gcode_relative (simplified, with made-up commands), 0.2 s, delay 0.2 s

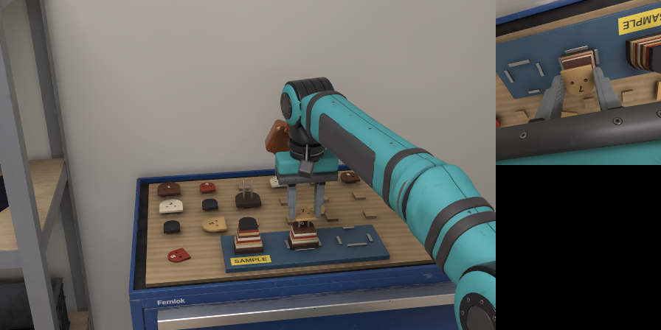R 473 294 98, 0 0 -100, -39 92 0, 38. Base. Camera -551 118 705, 86 24 -44, 27 -96 -1

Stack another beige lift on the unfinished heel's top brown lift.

G91 G1 X-0.2 Y0.4 Z-2.1 A0.0 B0.0 C0.0 S0.1
